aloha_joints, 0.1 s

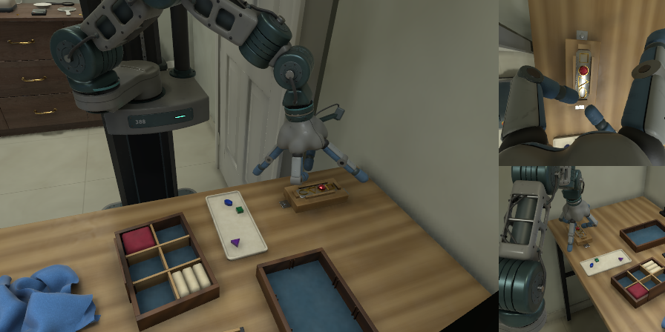R joints 39 -89 45 79 1 42 95, 536 304 61, 18 19 -97, 70 -71 -1, 21, tips 0 -20 128, 124 0 139, 0 20 128, -124 0 139. Torso joints 568. Camera 1005 -77 512, -73 36 -59, 40 92 6
[0.680, -1.557, 0.778, 1.376, 0.019, 0.726, 1.657, 0.13, 0.000, -0.020, 0.128, 0.124, 0.000, 0.139, 0.000, 0.020, 0.128, -0.124, 0.000, 0.139, 0.568]

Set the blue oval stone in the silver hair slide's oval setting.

[0.901, -1.737, 0.665, 1.592, 0.019, 0.484, 1.658, 0.13, 0.000, -0.020, 0.128, 0.124, 0.000, 0.138, 0.000, 0.020, 0.128, -0.124, 0.000, 0.138, 0.568]
